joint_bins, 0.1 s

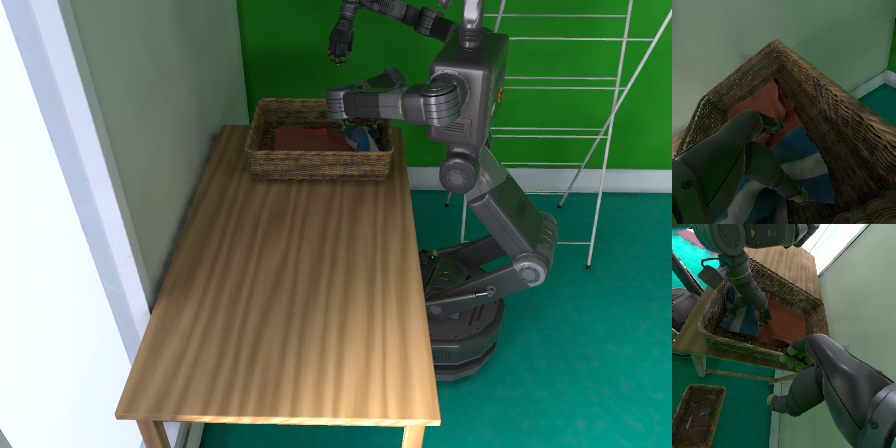R joints 83 49 -61 73 107 -96 -65, 515 -294 241, 0 -8 -100, -3 100 -8, 55, tips 15 12 125, 21 82 126, 4 82 126, -13 82 122, -27 84 109. L joints 79 -8 -101 96 40 -104 128, 391 -127 73, 8 -7 -99, -93 -37 -5, 96, tips 15 12 123, 21 -101 126, 4 -106 125, -13 -107 122, -28 -103 103. Torso joints 270. Base. Camera -276 1598 1080, 32 -72 -62, -92 -40 0

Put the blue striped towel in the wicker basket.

127 128 128 128 128 128 128 147 128 128 128 128 128 128 128 128 128 128 128 128 128 128 128 126 127 127 126 125 128 127 255 128 128 128 128 128 128 128 128 128 128 128 128 128 128 128 129 128 128 128
